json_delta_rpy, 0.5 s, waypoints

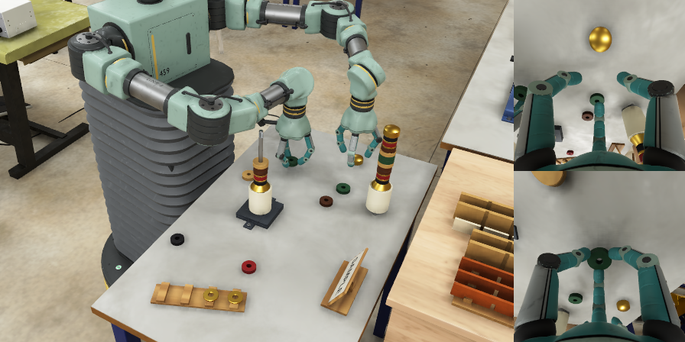R 438 106 37, 0 0 -100, 0 100 0, 31, tips 0 -23 146, 20 12 145, -21 11 146. L 580 199 69, 0 -1 -100, 64 76 0, 60, tips 0 38 147, 32 -19 146, -33 -19 146. Base. Camera 1112 -852 888, -51 61 -61, 76 65 1

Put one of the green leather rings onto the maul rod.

{"right": {"position": {"x": 15.9, "y": -60.4, "z": 113.4}, "rotation": {"roll": 0.1, "pitch": 0.0, "yaw": -0.2}, "grip": 0.12, "thumb": {"thumb_x": 0.0, "thumb_y": 13.0, "thumb_z": -6.0}, "index": {"index_x": -16.0, "index_y": -10.0, "index_z": -8.0}, "middle": {"middle_x": 18.0, "middle_y": -8.9, "middle_z": -8.0}}, "left": {"position": {"x": -0.1, "y": -0.1, "z": 0.3}, "rotation": {"roll": 0.2, "pitch": 0.2, "yaw": 0.1}, "thumb": {"thumb_x": 0.0, "thumb_y": 0.1, "thumb_z": 0.0}, "index": {"index_x": 0.1, "index_y": 0.0, "index_z": -0.1}, "middle": {"middle_x": 0.5, "middle_y": 0.6, "middle_z": -0.1}}}
